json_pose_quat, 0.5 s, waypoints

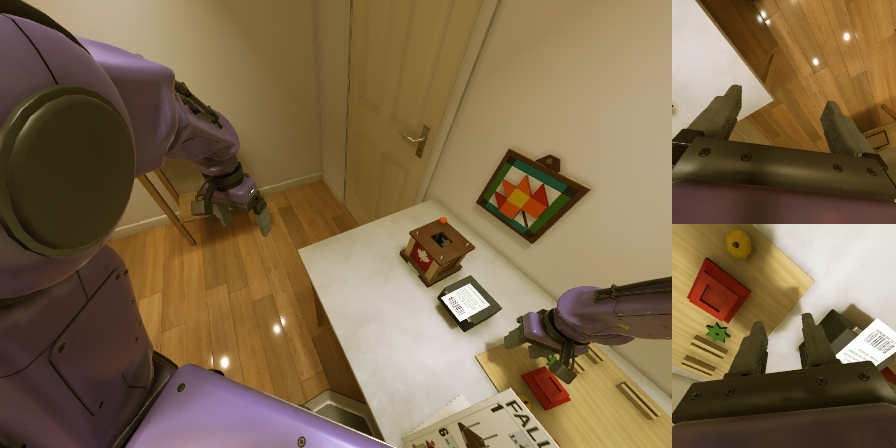R 399 -359 117, 0 0 -100, 10 99 0, 42. L 401 330 329, 0 0 -100, 0 100 0, 94. Base. Camera 126 24 714, 64 20 -74, 30 -95 0
{"right": {"position": [0.399, -0.359, 0.117], "rotation": [0.002, 0.050, 0.999, 0.001], "gripper": 0.042}, "left": {"position": [0.401, 0.330, 0.329], "rotation": [0.000, 0.000, -1.000, 0.000], "gripper": 0.094}, "base": [0.000, 0.000, 0.000]}

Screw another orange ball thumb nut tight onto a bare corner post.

{"right": {"position": [0.267, -0.429, 0.076], "rotation": [-0.001, -0.343, 0.939, 0.002]}}
